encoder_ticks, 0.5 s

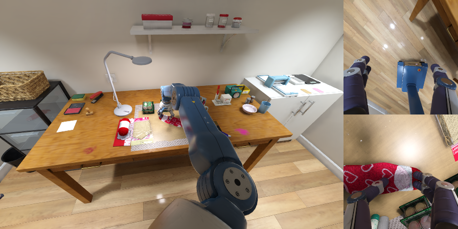R joints 104 43 40 -8 -56 -52, 576 -625 25, 8 -2 -100, 97 24 7, 52, tips 0 -35 145, 12 34 146, -12 34 146. L joints 130 0 65 0 -64 90, 659 226 197, 0 0 -100, 0 -100 0, 126, tips 0 75 145, 12 -74 147, -12 -74 147. Torso joints 658. Camera 127 -68 678, 43 -61 -66, -81 -59 2
3232,2533,2506,1959,1416,1458,52,0,-35,145,12,34,146,-12,34,146,3524,2048,2789,2048,1324,3073,126,0,75,145,12,-74,147,-12,-74,147,658

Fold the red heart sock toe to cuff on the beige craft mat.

3271,2557,2567,1936,1461,1457,42,0,-28,145,12,28,146,-12,28,146,3523,2048,2788,2048,1323,3073,126,0,75,145,12,-74,147,-12,-74,147,658
